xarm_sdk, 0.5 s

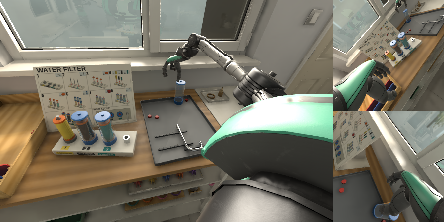R 549 -587 202, 1 1 -100, 99 10 1, 67, tips 14 6 124, 24 88 126, 6 88 125, -10 41 66, -22 40 59. L 496 154 261, -1 0 -100, -58 81 0, 50, tips 15 -14 124, 21 -79 125, 4 -79 125, -12 -80 122, -27 -82 109. Base. Head -45 37. Camera 93 -62 541, 52 -57 -64, -71 -70 5
right.set_servo_cartesian([549.2, -587.4, 201.9, 179.5, -0.2, 95.8])
right.set_gripper_position(594)
right.move_thumb(14.3, 5.6, 124.0)
right.move_index(23.7, 87.8, 125.6)
right.move_middle(6.3, 87.7, 125.3)
right.move_ring(-9.8, 40.7, 65.7)
right.move_little(-21.6, 39.5, 59.0)
left.set_servo_cartesian([496.3, 154.1, 261.2, 179.9, -0.6, -144.5])
left.set_gripper_position(441)
left.move_thumb(15.0, -14.4, 124.3)
left.move_index(21.0, -79.2, 125.2)
left.move_middle(4.0, -79.3, 125.4)
left.move_ring(-12.4, -80.3, 121.6)
left.move_little(-27.2, -81.7, 109.4)
base.move(0.0, 0.0, 0.0)
head.move(-45.4, 36.8)

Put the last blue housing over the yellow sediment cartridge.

right.set_servo_cartesian([538.7, -661.7, 178.7, 179.6, 0.2, 95.7])
right.set_gripper_position(595)
right.move_thumb(14.1, 5.3, 124.0)
right.move_index(23.7, 88.0, 125.6)
right.move_middle(6.3, 88.2, 125.4)
right.move_ring(-9.9, 40.7, 65.8)
right.move_little(-21.4, 39.5, 58.7)
left.set_servo_cartesian([496.3, 154.3, 261.2, 179.9, -0.6, -144.5])
left.set_gripper_position(445)
left.move_thumb(15.2, -14.1, 124.3)
left.move_index(21.0, -79.1, 125.2)
left.move_middle(4.1, -79.8, 125.1)
left.move_little(-27.5, -82.2, 109.2)
base.move(0.0, 0.2, 0.0)
